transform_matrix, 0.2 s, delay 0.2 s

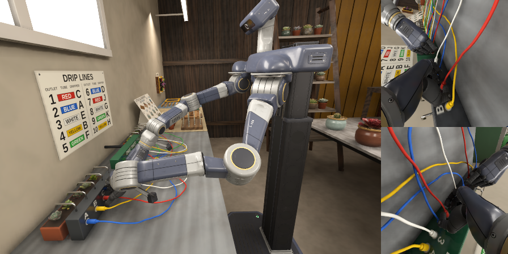R 647 144 34, 67 -23 -71, 0 95 -30, 9, tips 17 29 107, 18 64 108, 6 44 74, -10 40 66, -22 39 59. L 657 318 35, 67 1 -74, -1 100 0, 10, tips 17 -29 106, 18 -65 107, 7 -43 74, -10 -40 65, -22 -39 58. Base. Camera 344 845 458, 3 -95 -30, -100 -2 -4
right matrix: -0.744 0.003 0.668 0.647 -0.199 0.954 -0.226 0.144 -0.637 -0.301 -0.709 0.034; gripper: 0.009; thumb: 0.017 0.029 0.107; index: 0.018 0.064 0.108; middle: 0.006 0.044 0.074; ring: -0.010 0.040 0.066; little: -0.022 0.039 0.059
left matrix: -0.742 -0.006 0.670 0.657 -0.002 1.000 0.007 0.318 -0.670 0.004 -0.742 0.035; gripper: 0.010; thumb: 0.017 -0.029 0.106; index: 0.018 -0.065 0.107; middle: 0.007 -0.043 0.074; ring: -0.010 -0.040 0.065; little: -0.022 -0.039 0.058
base: 0.000 0.000 0.000

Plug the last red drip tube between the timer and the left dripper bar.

right matrix: -0.744 0.003 0.668 0.637 -0.199 0.954 -0.226 0.138 -0.638 -0.301 -0.709 0.046; thumb: 0.017 0.029 0.106; middle: 0.006 0.044 0.073; little: -0.021 0.039 0.059
left matrix: -0.742 -0.006 0.670 0.651 -0.002 1.000 0.007 0.318 -0.670 0.004 -0.742 0.043; gripper: 0.009; thumb: 0.017 -0.029 0.107; index: 0.018 -0.064 0.107; ring: -0.010 -0.040 0.067; little: -0.022 -0.040 0.059
